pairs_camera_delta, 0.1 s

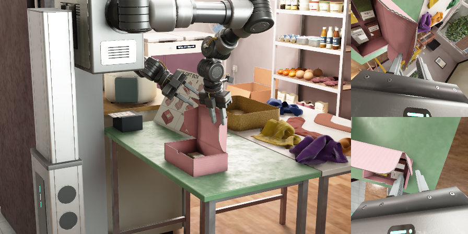R 159 13 1986, 18 85 50, 81 16 -56, 32. L 74 -73 2131, 82 56 -6, 57 -82 12, 38. Base. Camera 707, 0 -97 -24

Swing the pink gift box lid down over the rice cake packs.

R: position x=-1 y=-22 z=-15 rotation rx=+1.0 ry=+2.1 rz=+2.1 grip=+6 | L: position x=-14 y=-17 z=+7 rotation rx=+0.5 ry=+0.0 rz=+4.1 grip=+8 | base forward=+0 left=+0 turn_left=+0.0
